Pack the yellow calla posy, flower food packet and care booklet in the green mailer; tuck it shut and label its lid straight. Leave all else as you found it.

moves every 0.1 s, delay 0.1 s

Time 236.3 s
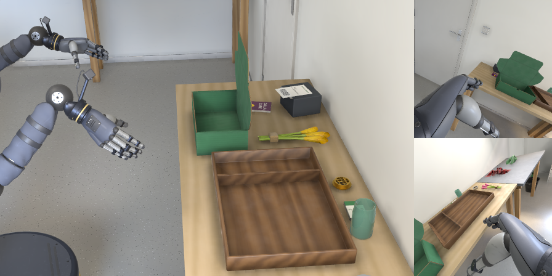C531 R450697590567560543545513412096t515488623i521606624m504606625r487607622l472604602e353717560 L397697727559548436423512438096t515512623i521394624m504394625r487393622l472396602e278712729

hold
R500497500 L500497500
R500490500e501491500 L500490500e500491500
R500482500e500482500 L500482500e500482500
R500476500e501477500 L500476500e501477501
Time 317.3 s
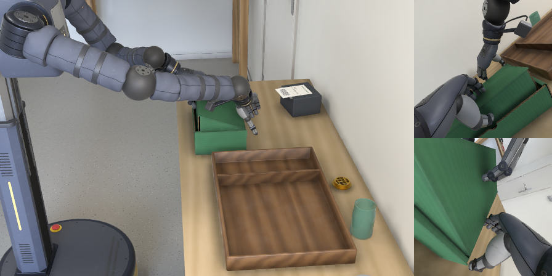C531 R538724653540591505487500599085t515497624i521597625m504597625r487597621l472598606e457658594 L499712669531595498405531507052t515486624i521420625m504418626r487425621l473424610e418697736

L497514500501500515500t500491499m501505499r500501500
L499513500501500511500t500491499i500505500m501505500
L499510500501500507500t500490499i500506500l500501500
L500506501t500495500i500504500l500502500
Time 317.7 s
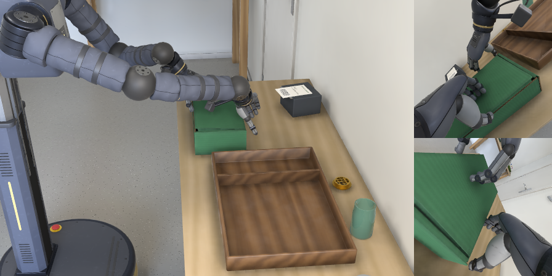C531 R538724653540591505487500599085t515497624i521597626m504597625r487597621l472598606e457658594 L497718669506600499400506507044t516481624i521423625m504421625r487426621l473424610e422695732

Lt500498500m500503500l500503500
Lt499500500
Lt500501500i500501500
hold
R502498501 L499499501t500492499i500505500m500504500r500501500
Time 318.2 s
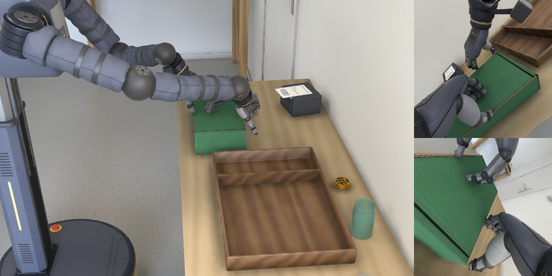C531 R538724653540591505487500599085t515497624i521597626m504597625r487597621l472598606e457658594 L497718669504600499400504507039t516479624i521426625m504423625r487427621l473427610e422695732

R504495501 L498494501t500488498i499507499m500505499l500501500
R507488501 L500483502500499499500t500488498i499507499m500505499r500502500l500502500
R508482501 L503473503500498497500t501490498i500506499m500505500
R506475500499499500500 L511472510501497493500t501492498i500506499m500505500r500502500
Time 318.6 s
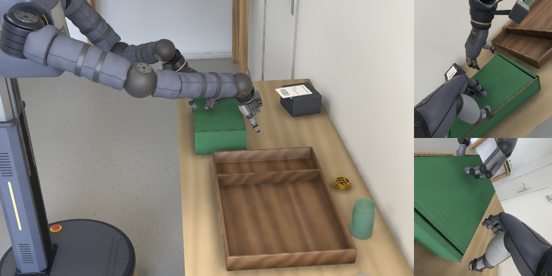C531 R541721653540591505487500599085t515497624i521597626m504597625r487597621l472598606e458657595 L497714670505600500400505506022t516468622i520433624m504429624r487428621l473429610e423695732

R502471497499499499500 L521476518502495488500t499508502i500498501m500502501r500503500
R495473493498497498500e500485474 L533484527502493485500
R486479488498496497500e498487464 L541491532501493485500
R481487486498496497500 L542497531501494486500t500504501
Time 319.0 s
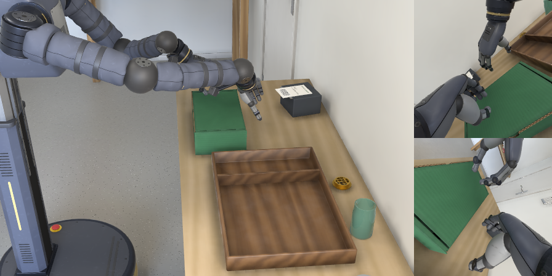C531 R540709652542591505484502599085t515497624i521597626m504597625r487597621l472598606e459651590 L508705678522598503402522499025t515472624i521433625m504432625r487431621l473429610e425693735

R487495490 L525500518
L507501505501499497500
L500500500
R500500502500499500500
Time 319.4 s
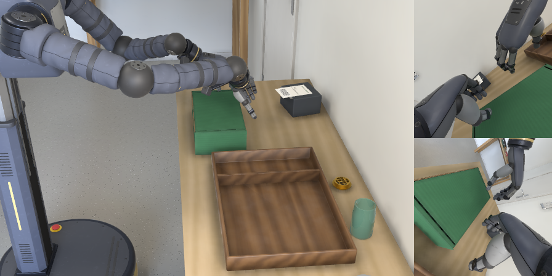C531 R536707648544590505482504598085t515497624i521597626m504597625r487597621l472598606e458649580 L517705685531595505405531495028t515475624i521432625m504432625r487431621l473429610e426691738

hold
hold
R500500499
R500500500 B504500500
B515500500
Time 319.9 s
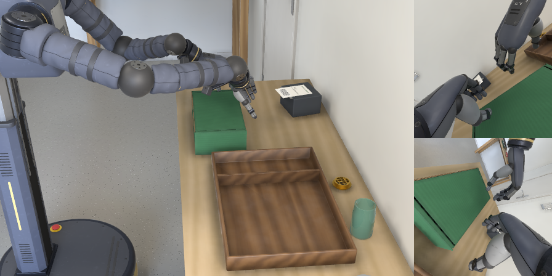C531 R536707649544590505481504598085t515497624i521597626m504597625r487597621l472598606e458649580 L517705685531595505405532495028t515475624i521432625m504432625r487431621l473429610e426691738

B529500500
B537500500
B534500500
B522500500
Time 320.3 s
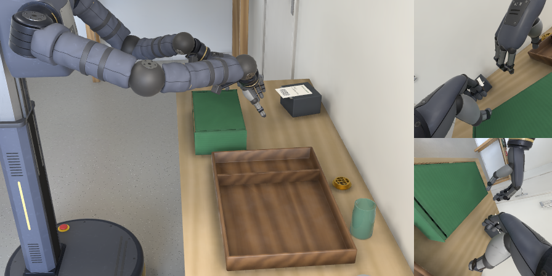C531 R546707649544590505481504598085t515497624i521597626m504597625r487597621l472598606e468649581 L527704685532595505405532495028t515475624i521432625m504432625r487431621l473429610e436691738

hold
hold
hold
hold
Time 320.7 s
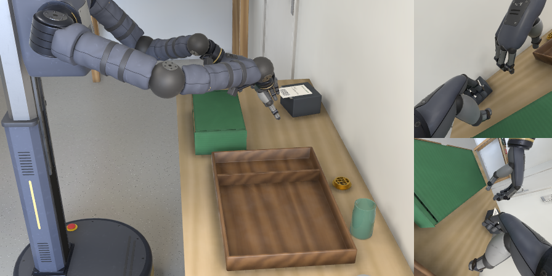C531 R554708649543590505481504598085t515497624i521597626m504597625r487597621l472598606e473649580 L535706685531595505405531495028t515475624i521432625m504432625r487431621l473429610e441691739

hold
hold
hold
hold
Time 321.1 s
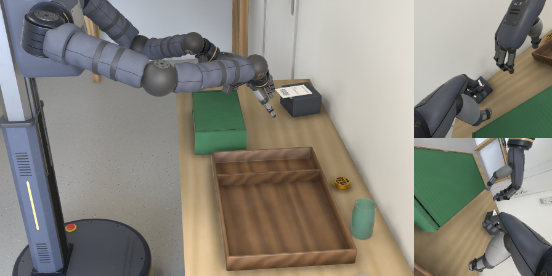C531 R552707649544590505481504598085t515497624i521597626m504597625r487597621l472598606e473649581 L533705685531595505405532495028t515475624i521432625m504432625r487431621l473429610e441691738

hold
hold
R497500498 L507502505500499498500
R492501496499499500500 L517504510501497494500
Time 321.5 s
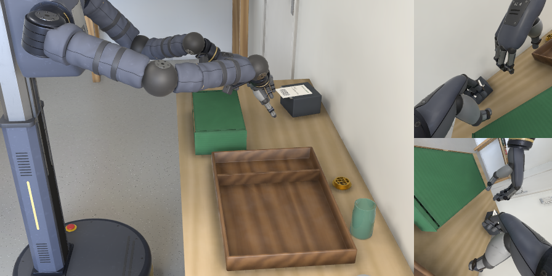C531 R551707649544590505481504598085t515497624i521597626m504597625r487597621l472598606e473649581 L532704685532595505405532495028t515475624i521432625m504432625r487431621l473429610e441691738

R482499493499498499500 L527505519501495489500
R474497490498497498500 L533506525501494485500
R470497488498497497500 L538510531502492482500
R472497489498497498500 L541515532502491481500e501501494
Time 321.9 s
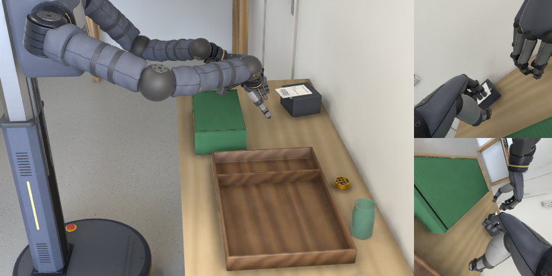C531 R545707646545589504478506597085t515497624i521597626m504597625r487597621l472598606e471649572 L544706693544589509411545489028t515475624i521432625m504432625r487431621l473429610e441691739

R478498491499498499500 L538522528502492482500e504501489
R485499494499498499500 L533526522501494485500
R492500497 L523525514501496490500
L514518507501497494500
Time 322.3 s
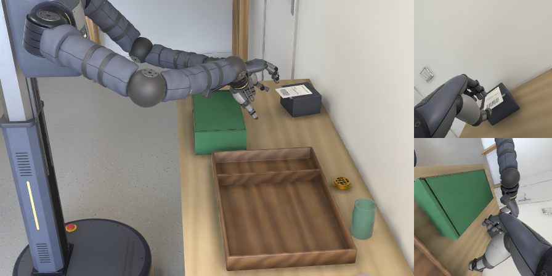C531 R535706642548588504475509596085t515497624i521597626m504597625r487597621l472598606e466647563 L560714705563576517427565482028t515475624i521432625m504432625r487431621l473429610e442692734

L506509503
L501503500500500499500
hold
hold
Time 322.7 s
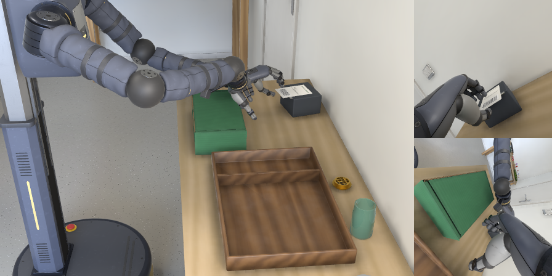C531 R535706642548588504475509596085t515497624i521597626m504597625r487597621l472598606e466647562 L564719707567572519431569480028t515475624i521432625m504432625r487431621l473429610e444691731

L502501501
L506504502
L510506503
L512507504
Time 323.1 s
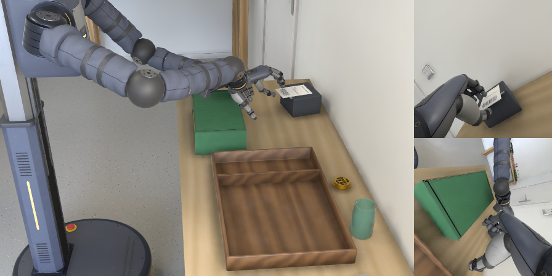C531 R534706642548588504475509596085t515497624i521597626m504597625r487597621l472598606e466647562 L565720707567572519431569480028t515475624i521432625m504432625r487431621l473429610e445691730

L511506503
L507505502
L503502501
hold
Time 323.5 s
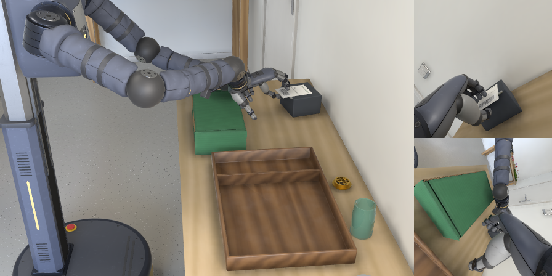C531 R535706642548588504475509596085t515497624i521597626m504597625r487597621l472598606e466647562 L570723708567572519431569481028t515475624i521432625m504432625r487431621l473429610e448689727

hold
L501500500t500496500i500503500m500504500r500504500l500504500
Lt500495500i500504500m500505500r500505500l500505500
Lt500495500m500505500r500505500l500505500
L499499500t500496500i500504500m500505500r500505500l500505500
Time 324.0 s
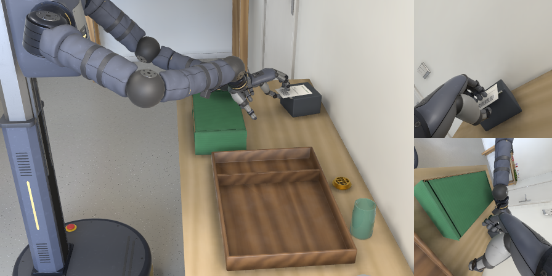C531 R535706642548588504475509596085t515497624i521597626m504597625r487597621l472598606e466647562 L570723709567572519431569480022t515472624i521434625m504435625r487435621l473432610e449688727

Lt500496500i500504500m500505500r500505500l500506500
Lt500496500i500504500m500505500r500505500l500506500
Lt500496500i500504500m500505500r500505500l500506500
Lt500496500i500504500m500505500r500505500l500506500
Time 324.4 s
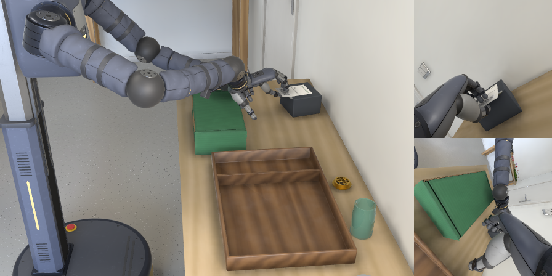C531 R534706642548588504475509596085t515497624i521597626m504597625r487597621l472598606e466647562 L570723709567572519431569480012t515467624i521439625m504441625r487441621l472439610e448688727

Lt500496500i500504500m499500500r500505500l500506500
Lt500501500i500504500r500505500
Li500504500m500500499
Lt500496499i500501500m500502499r500501500
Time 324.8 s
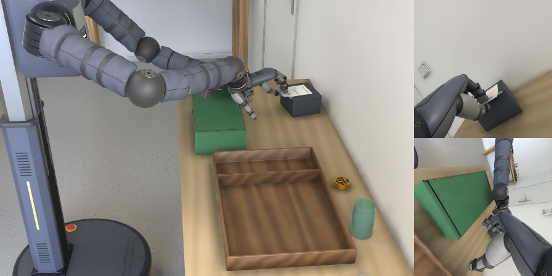C531 R534706642548588504475509596085t515497624i521597626m504597625r487597621l472598606e466647562 L570723708567572519431569481006t515464625i521443625m504442626r487446622l472446610e448688727

Lt500489497i500501499m500503499r500501500
Lt501485496i500503498m500504499
L501500500i500505498r501503499
L501499500t501492498i500506498m501505498r501505498
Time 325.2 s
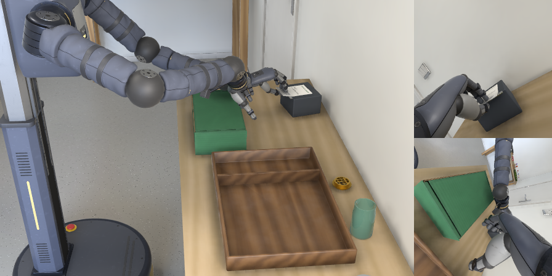C531 R534705642548588504475509596085t515497624i521597626m504597625r487597621l472598606e466647562 L570722708567572519431570481002t515461624i521444625m504443625r487446623l472447610e448688727

L502495500m501506498
L503489501
L506480501
R499499500 L508472501t501492498i500504499l500501500
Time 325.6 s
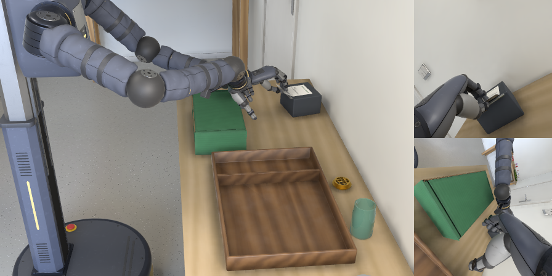C531 R535706642548588504475509596085t515497624i521597626m504597625r487597621l472598606e466647562 L570720709567572519431569481000t515459624i521446624m504446625r488448622l472447610e449688728

L509467502
L509464502500500499500t502493498i500505499
L505464501500501498500i499506498m500504498l500501500e506492510
L497467497500502497500
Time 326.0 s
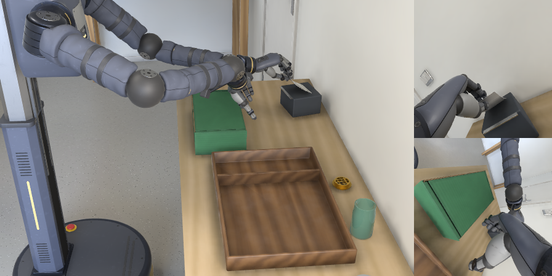C531 R534705642548588504475509596085t515497624i521597626m504597625r487597621l472598606e466647562 L574707709567572519431570480000t515458624i521446625m505446625r488451621l472448610e451685729

L482475491501504496500t501492497
L469483484501505495500
L460490479501505494500
L456494477501504495500e473518511
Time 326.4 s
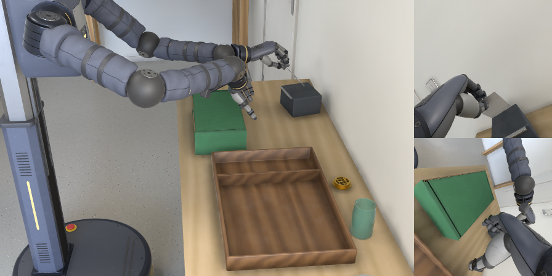C531 R535706642548588504475509596085t515497624i521597626m504597625r487597621l472598606e466647562 L570696707571569517433573484000t515458624i521446625m504447625r488451621l472449610e447688735

L455498477501504496500e473516509
L456499476500504496500e473515506
L456500476500503496500e473515503
L455501476501503496500e473514502
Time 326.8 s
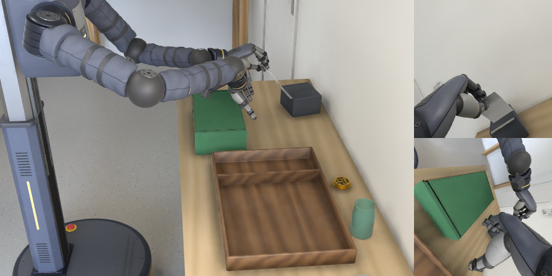C531 R534705642548588504475509596085t515497624i521597626m504597625r487597621l472598606e466647562 L551694697576563513438577489000t515458624i520446625m504447625r488451621l472449610e435695739

L455502476501503496500e473513501
L455502477501503496500
L455503477500503496500
L455505478500504497500
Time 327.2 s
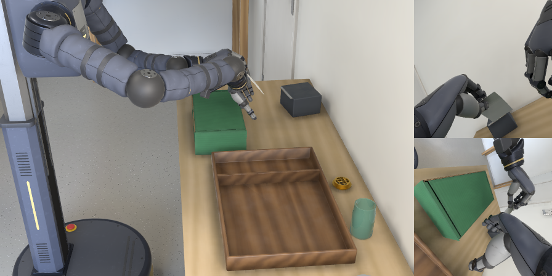C531 R534706642548588504475509596085t515497624i521597626m504597625r487597621l472598606e466647562 L530694685581558509443582493000t515458624i520446625m504447625r488451621l472449610e424700740

L457505479501504497500e475507501
L460505481501503497500e478505501
L470504486500502497500t502493498i500506498m500504499r500499500
L481503491
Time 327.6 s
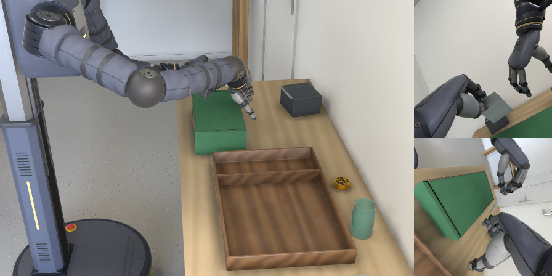C531 R534705642548588504475509596085t515497624i521597626m504597625r487597621l472598606e466647562 L512695676584554506446584496000t515458624i520446625m504447625r488451621l472449610e413704740

L491502495
Lt502491497l500501500
L500500500
hold
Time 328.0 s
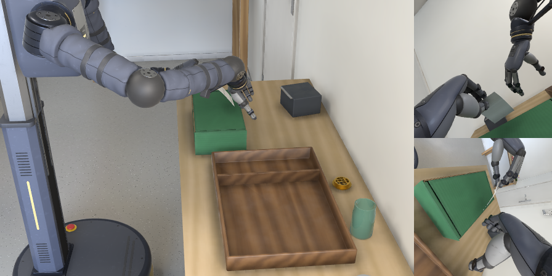C531 R534705642548588504475509596085t515497624i521597626m504597625r487597621l472598606e466647562 L506696674585553505448585496000t515458624i521447625m504447625r488450621l472449610e409705739

hold
L501502500
L501505500
L501509501501500500500
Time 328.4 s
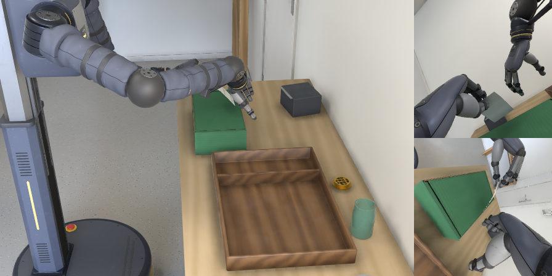C531 R534705642548588504475509596085t515497624i521597626m504597625r487597621l472598606e466647562 L506696674585553505447585496000t515458624i521447625m504447625r488450621l472450610e409705739

L501512501
L501513501
L499513501
L496514500
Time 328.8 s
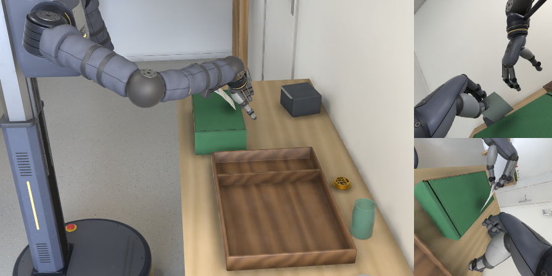C531 R534705642548588504475509596085t515497624i521597626m504597625r487597621l472598606e466647562 L507700674585553505447585497000t515458624i521447625m504447625r488450621l472450610e409705739

L493515499
L490516499
L489517500
L490517500
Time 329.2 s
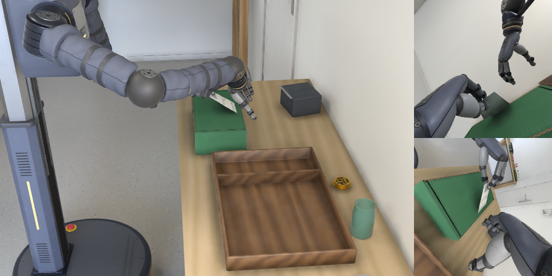C531 R534705642548588504475509596085t515497624i521597626m504597625r487597621l472598606e466647562 L505706674585553505448585497000t515458624i521447625m504447625r488450621l472450610e406705739

L492516500e497500502
L494512500
L497507500
hold
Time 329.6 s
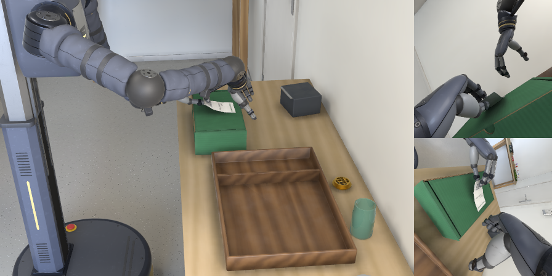C531 R534705642548588504475509596085t515497624i521597626m504597625r487597621l472598606e466647562 L501714674585552505448585497000t515458624i521447625m504447625r488450621l472450610e404705740

hold
L500500500
hold
Lt503492497i499507497m500505497
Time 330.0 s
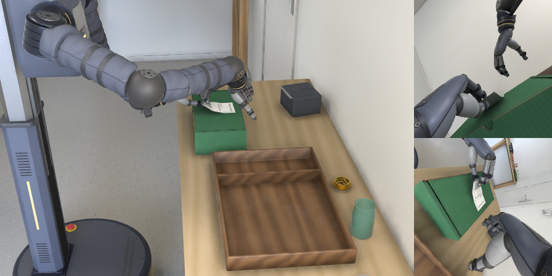C531 R534705642548588504475509596085t515497624i521597626m504597625r487597621l472598606e466647562 L500715674585553505448585497000t515458624i521447625m504447625r488450621l472450610e404705740

L500499500500501500500
L500499500500503500500
L500500500500503500500
L500500500500503500500i500506498m500503499
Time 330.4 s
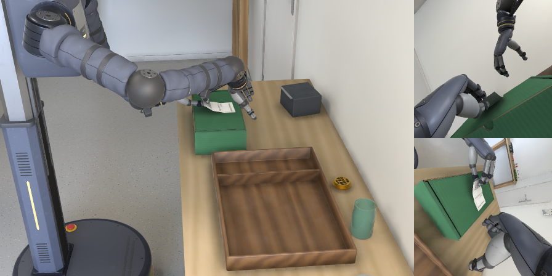C531 R534705642548588504475509596085t515497624i521597626m504597625r487597621l472598606e466647562 L501715674585553504447585498000t516459624i520447625m504448624r488450621l472450610e404705741

hold
hold
hold
Lt501496499i500503499m500502499
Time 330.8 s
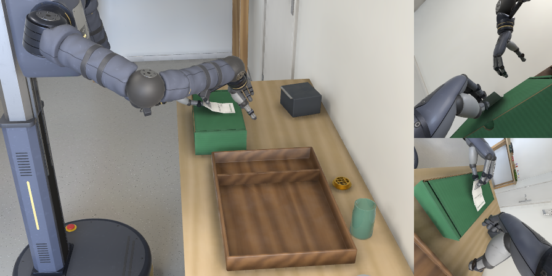C531 R534705642548588504475509596085t515497624i521597626m504597625r487597621l472598606e466647562 L501715674585553501447585500000t516459624i521447625m504448625r488450621l472450610e404705742

R499501502 Lt499500500i499500500m501500500
R498502505 Lt500502500i500498500m500498500r500498500l500498500
R496504508 L501499500t500503500i500497500m500497500r500497500l500497500
R493506512e503498504 L501498500t500504500i500496500m499496500r500495500l500495500
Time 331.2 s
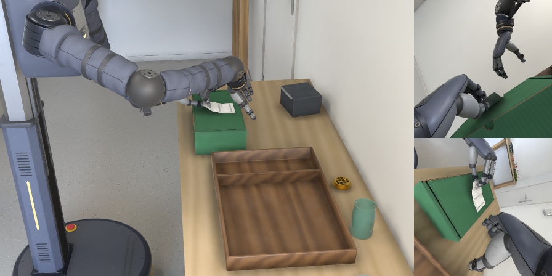C531 R534706643548588504475509596085t515497624i521597626m504597625r487597621l472598606e466647563 L501715674585553502447585500000t515460624i520446625m504447625r488449621l472449610e404705742

R491507515 L502497500t500509500i500492500m500491500r500489500l499489500
R491507517 L502497500t500515500i500489500m500488500r500490500l500483500
R491508517 L501497500t500515499m500490500r500490501l501487500
R490508518 L501497500t500512499r500493501l501492500
